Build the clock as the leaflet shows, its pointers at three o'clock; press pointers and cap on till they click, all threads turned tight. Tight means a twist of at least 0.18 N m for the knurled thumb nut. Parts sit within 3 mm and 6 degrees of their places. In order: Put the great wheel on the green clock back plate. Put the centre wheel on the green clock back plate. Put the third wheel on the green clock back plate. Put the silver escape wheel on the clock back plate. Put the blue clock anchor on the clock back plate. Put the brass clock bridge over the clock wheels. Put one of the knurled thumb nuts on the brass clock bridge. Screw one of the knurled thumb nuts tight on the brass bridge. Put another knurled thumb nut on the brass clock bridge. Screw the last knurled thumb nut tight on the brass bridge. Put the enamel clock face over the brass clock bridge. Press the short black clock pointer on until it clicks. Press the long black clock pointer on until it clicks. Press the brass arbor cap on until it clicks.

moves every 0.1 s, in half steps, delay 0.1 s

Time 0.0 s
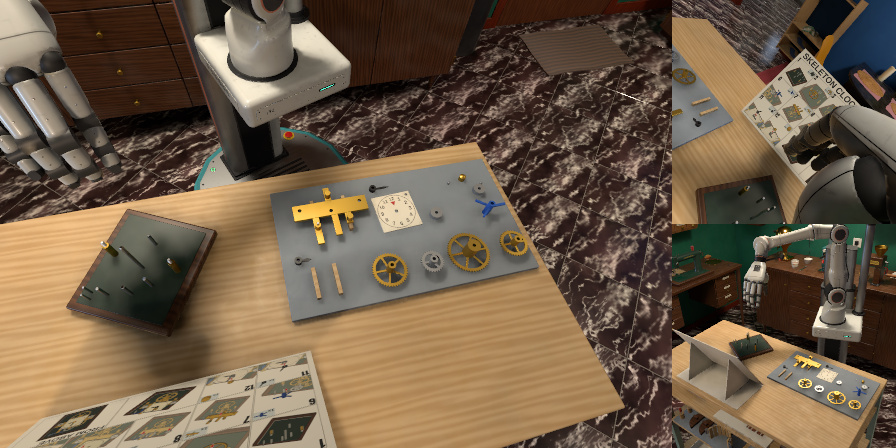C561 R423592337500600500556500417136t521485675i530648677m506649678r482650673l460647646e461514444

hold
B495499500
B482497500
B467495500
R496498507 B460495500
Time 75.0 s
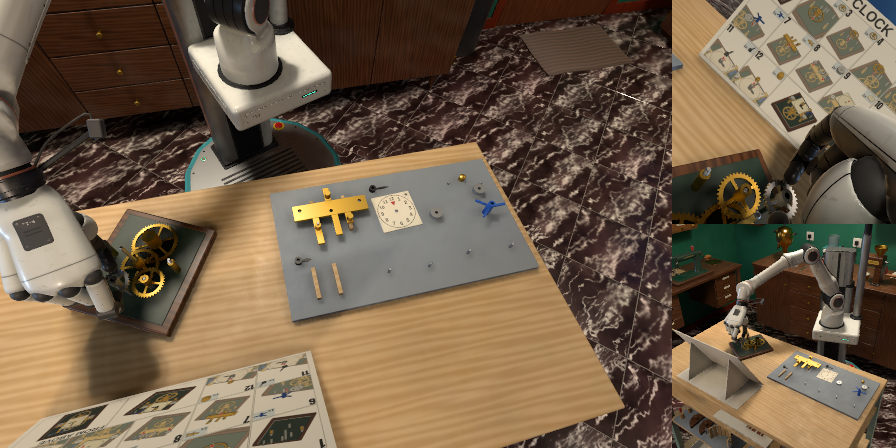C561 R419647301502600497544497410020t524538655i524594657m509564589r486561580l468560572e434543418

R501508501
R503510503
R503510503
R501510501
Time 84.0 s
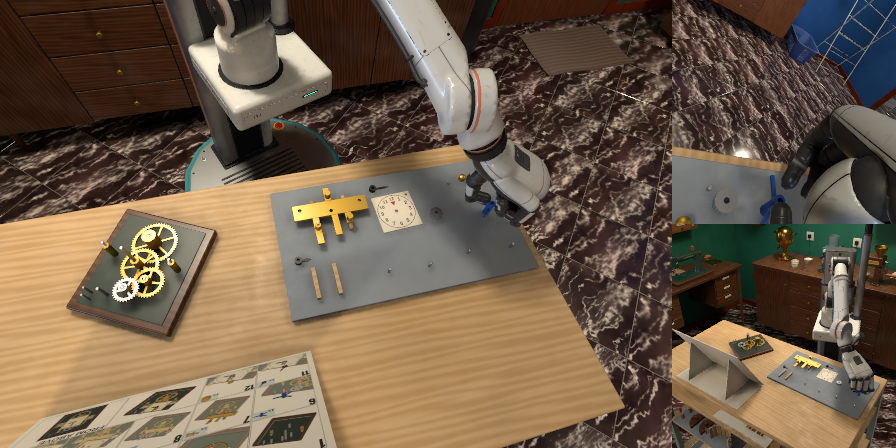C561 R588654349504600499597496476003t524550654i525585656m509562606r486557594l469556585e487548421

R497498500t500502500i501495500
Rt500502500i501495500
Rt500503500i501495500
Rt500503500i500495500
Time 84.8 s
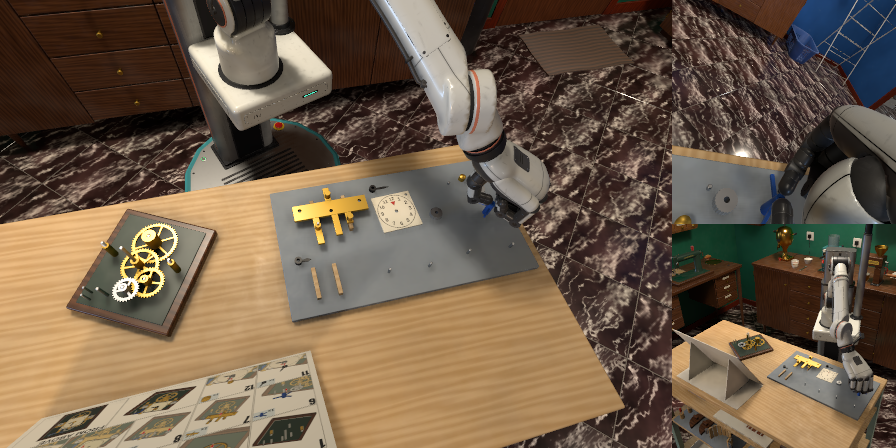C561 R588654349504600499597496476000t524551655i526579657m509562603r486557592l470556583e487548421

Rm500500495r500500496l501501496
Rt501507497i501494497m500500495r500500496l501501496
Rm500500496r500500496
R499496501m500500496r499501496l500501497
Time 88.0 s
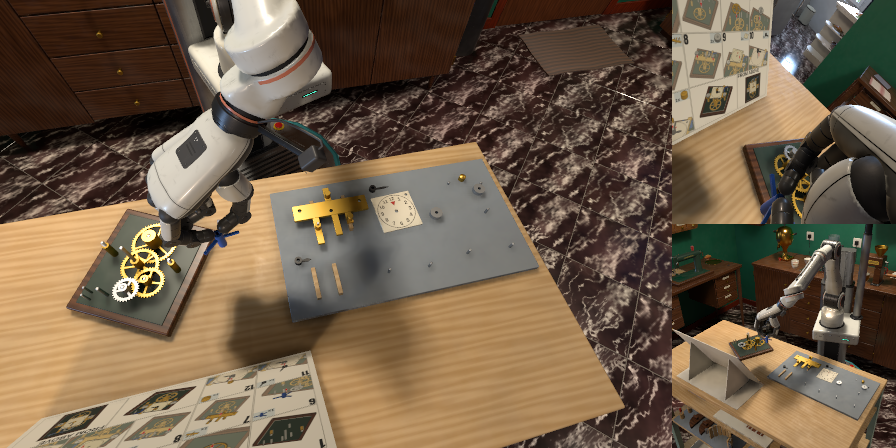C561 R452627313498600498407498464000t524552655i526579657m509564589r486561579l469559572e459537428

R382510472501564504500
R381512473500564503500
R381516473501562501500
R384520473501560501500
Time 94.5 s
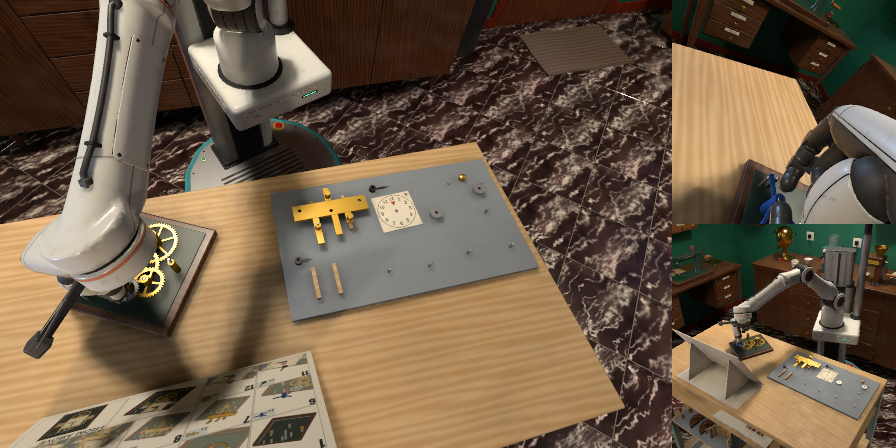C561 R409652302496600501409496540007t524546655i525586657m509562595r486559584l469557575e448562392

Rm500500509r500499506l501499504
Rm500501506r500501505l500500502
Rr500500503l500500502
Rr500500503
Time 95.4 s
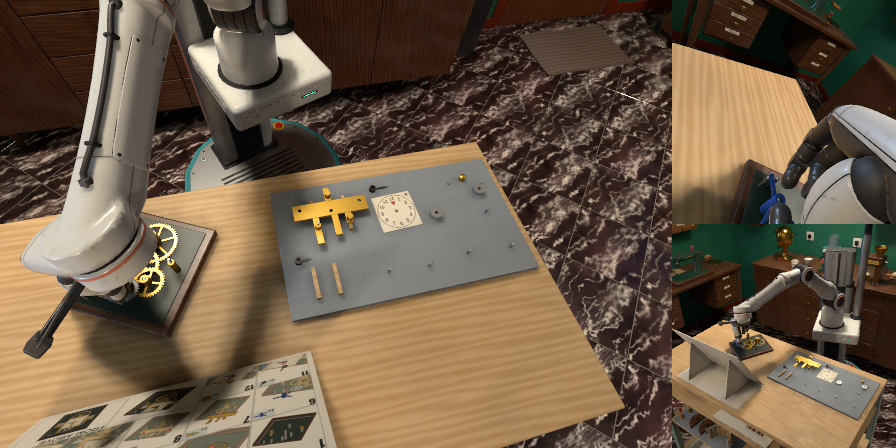C561 R409651302496600501409496540008t524546655i525588657m509562605r486557594l469556584e448562393

R501466501l501499501
R501456501
R501458504
R500466503
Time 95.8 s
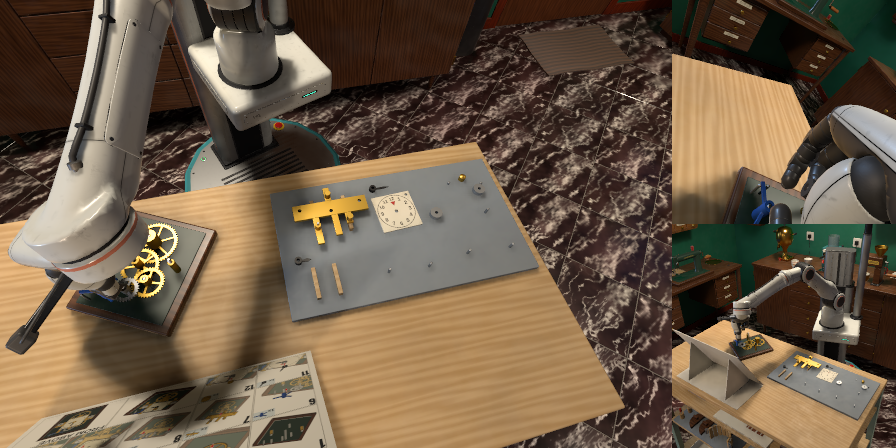C561 R409643302496600501408496540008t524546655i525588657m509562605r486557594l470555584e448560394

R500476503
R500488503
hold
hold
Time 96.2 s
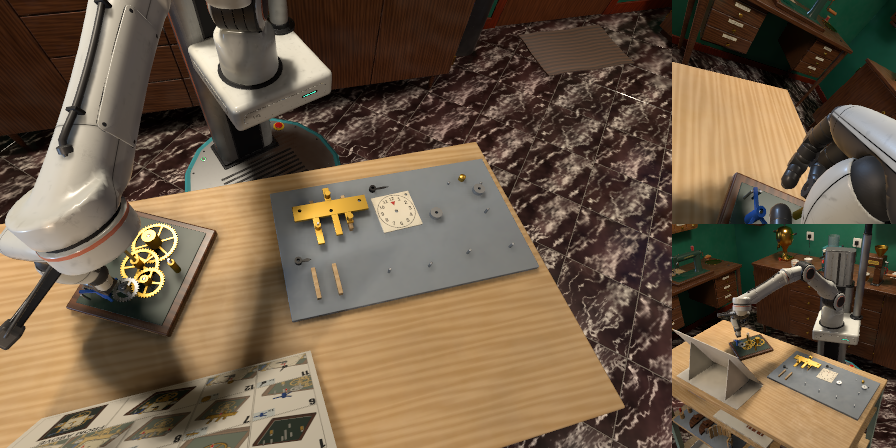C561 R409641302496600501409496540008t524546655i525588657m509562605r486557594l470555584e448560394

hold
Rt500499501i499501502
Rt500492508i497512512
Rt500474520i496534520
Rt501456521i496547516
Rt500453510i500538506
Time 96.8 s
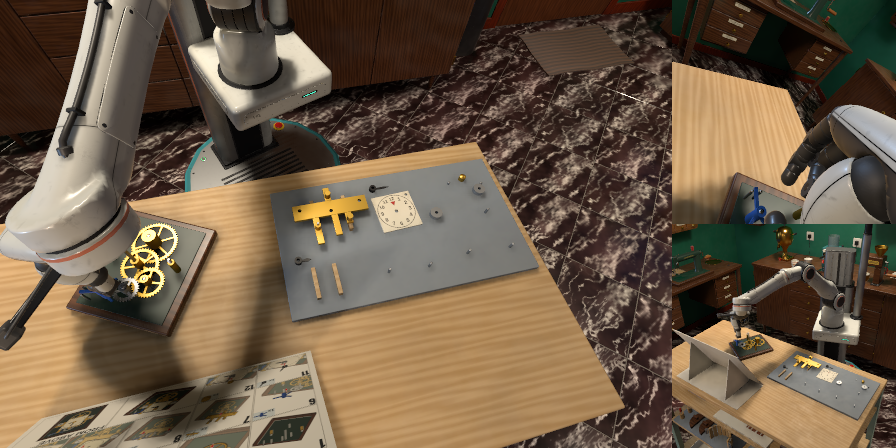C561 R409641302496600501409496540056t524517676i520626679m509562605r486557594l470555584e448560394

Rt497468499
Rt497485497i502509498
Ri500506498
hold
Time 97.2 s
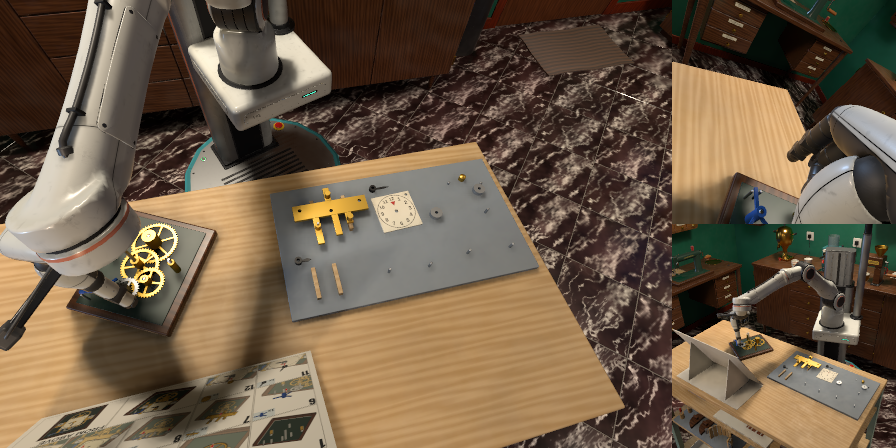C561 R409641302496600501409496540099t522484675i522647677m509562605r486557594l470555584e448560394

hold
R501494504t500503501i500497501
R509476506500496500500t500510502i500488502
R519456510500490500500t500516501i500483501
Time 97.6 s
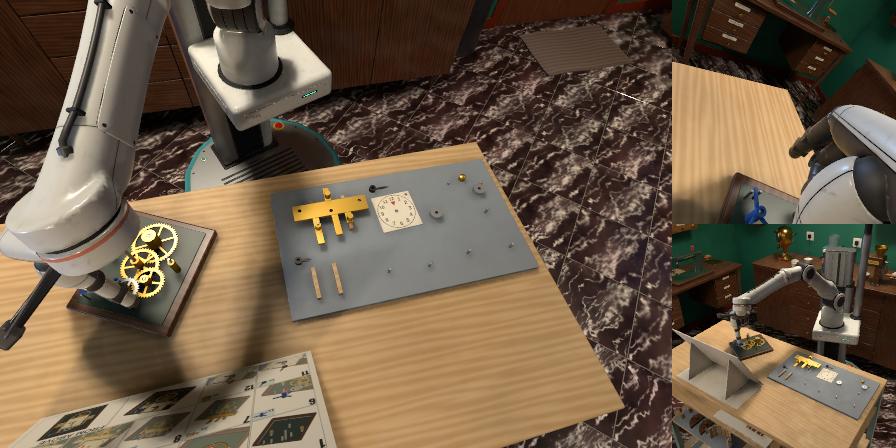C561 R409640302496600501408496540096t522486676i521646677m509562605r486557594l470555584e449559395

R538446521500480500500i500487500
R556450532500470500500t500509499i500490500
R567460535500466500500t500510500i500488500
R568470533500464500500t500513500i500487500
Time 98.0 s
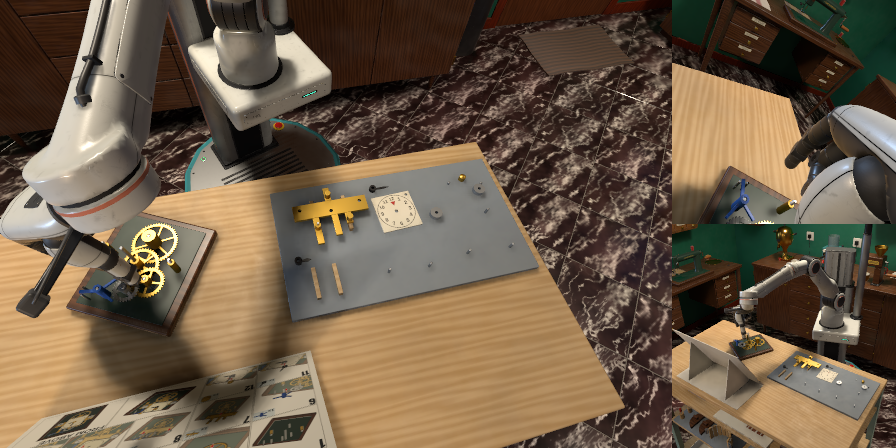C561 R421629307496600500402496520066t522505677i521624678m509562605r486557594l470555584e453548408

R567476535501464499500t500512500i500488500
R568480536500464497500t500511500i500488500
R567484535500464497500t500510500i500488500
R567488535501464499500t500510500i500495500
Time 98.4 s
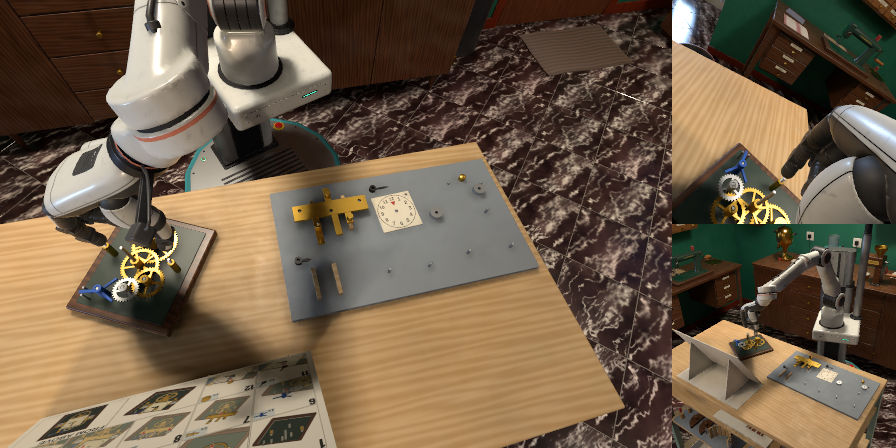C561 R433626314496600499400496496045t522519677i521609678m509562605r486557594l470555584e456539423

R570490534501464499500t500510500i500495500
R568492533500466497500t500499500
R567494535500464497500t500502499i500491499m500500497r500500497l500501498
R567496535501464499500t500503500i500499500m499500500r499500500l500500501
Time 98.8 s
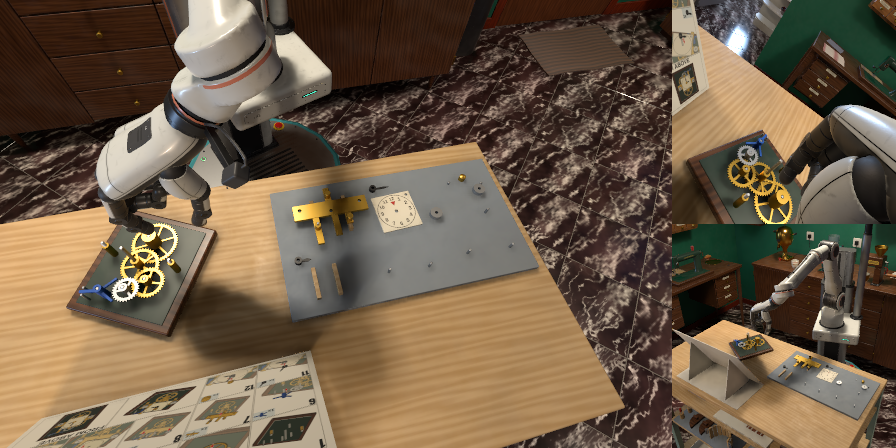C561 R448624321497600499405497469035t522526677i522603678m509562605r486557594l470555584e457534436

R565500533501464499500i500499500l500500501
R567502532500464497500t500501500i500503500m500500502r500500502
R568502533500464497500t500501500
R565504533501464499500
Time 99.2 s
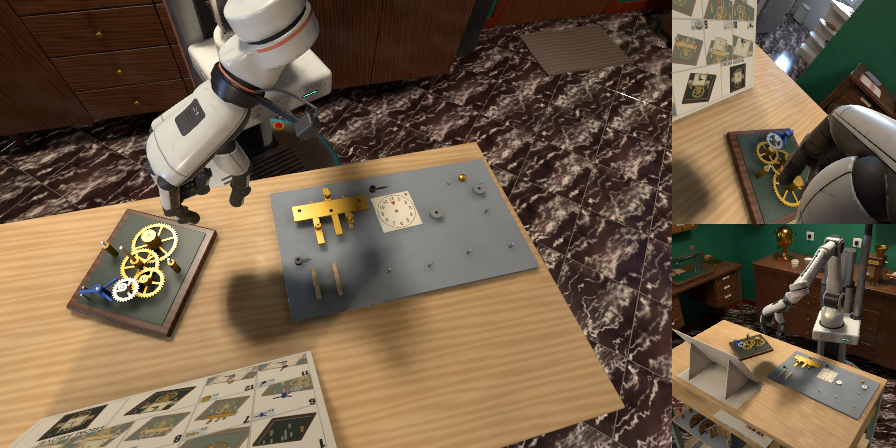C561 R465625329497600498419497441031t522530676i522602678m509562605r486557594l469556585e456532447

R567508535501464499500
R565510533501464496500
R567512532501464496500
R565516530501464499500
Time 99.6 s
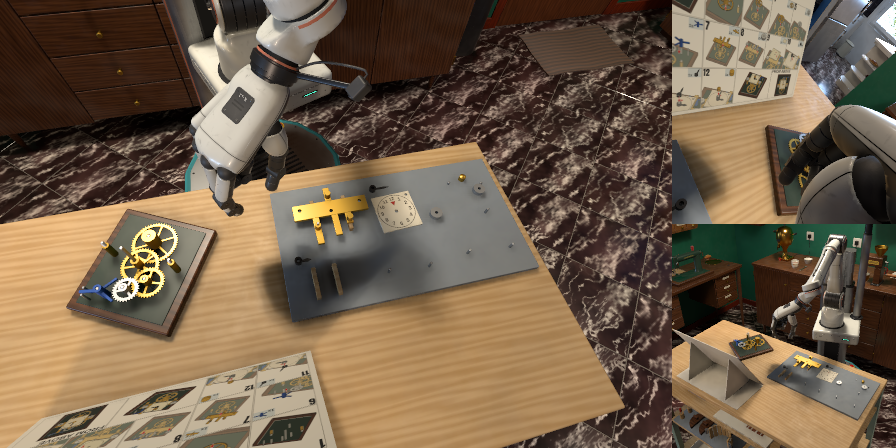C561 R479627336498600499438498422030t522531676i522602678m509562606r486557594l469556585e454531454

R568522533501464499500
R567526532501464496500
R567532532501464496500
R563540530501466499500
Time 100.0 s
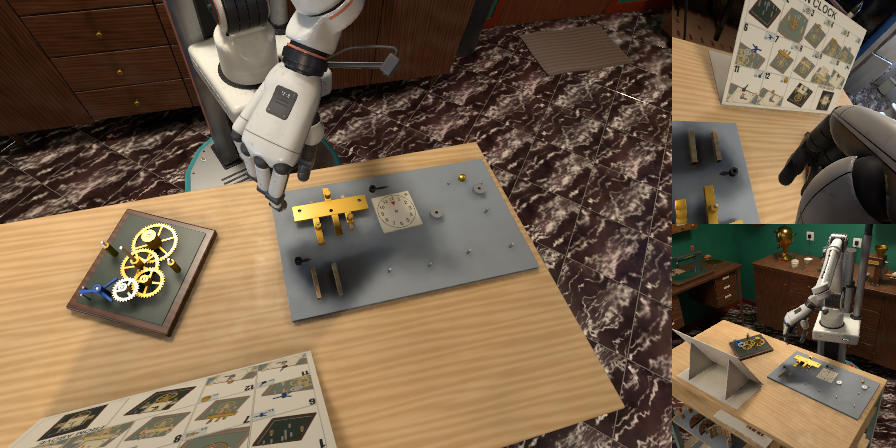C561 R494633343499600499462498408030t522531676i522602678m509562606r486557594l469556585e453531458

R557552528501468499500
R546558522500474497500
R527552512501486496500
R513542507501494496500
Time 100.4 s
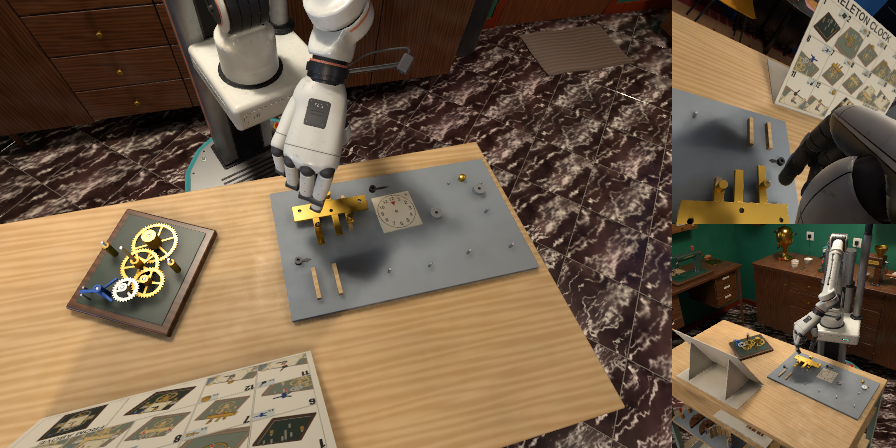C561 R504644348499600500480499402030t522531676i522602678m509562606r486557594l469556585e454531456

R504522501500498497500
hold
R497500500
hold
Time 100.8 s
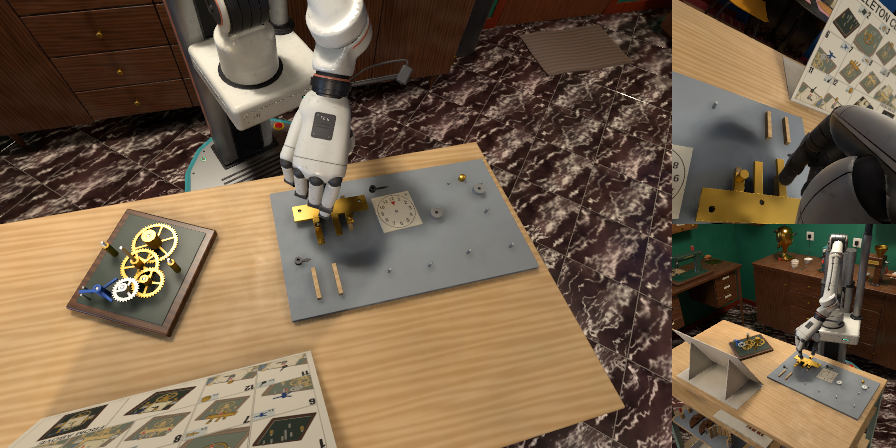C561 R505647348500600500481499402030t522531676i522602678m509562606r486557594l469556585e455531455

hold
hold
R499500499
R497500497
hold
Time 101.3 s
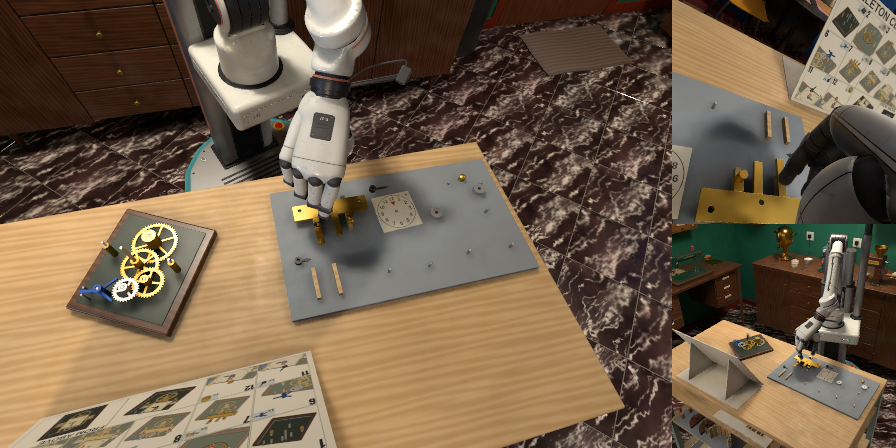C561 R505647348500600500481500402030t522531676i522602678m509562606r486557594l469556585e455531455

hold
hold
R503506500
R506514500
R507518501500498500500
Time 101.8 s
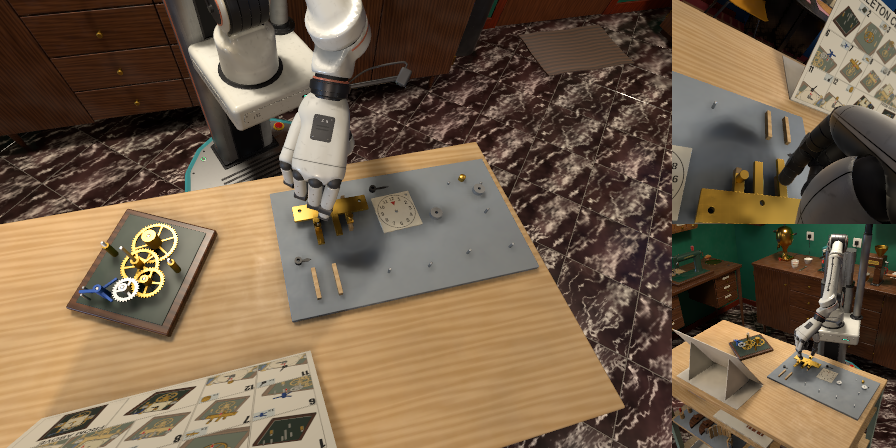C561 R505650348500600500481500402030t522531676i522602678m509562606r486557594l469556585e456531454

R506518500
R503520500
R499524501
R499520501
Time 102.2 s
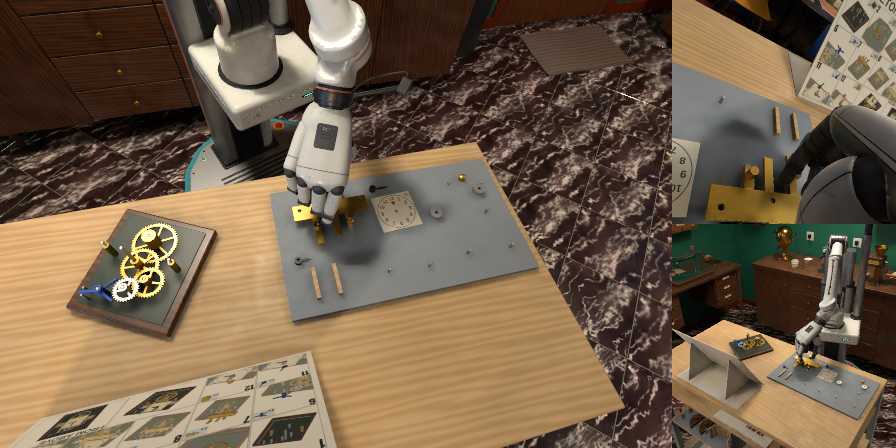C561 R506654348500600500481500402030t522531677i522602678m509562606r486557594l469556585e458532451

R500514500t500502500i500499500
R499508499t499505500i499497500
R497506500
Rt499504500i500497500
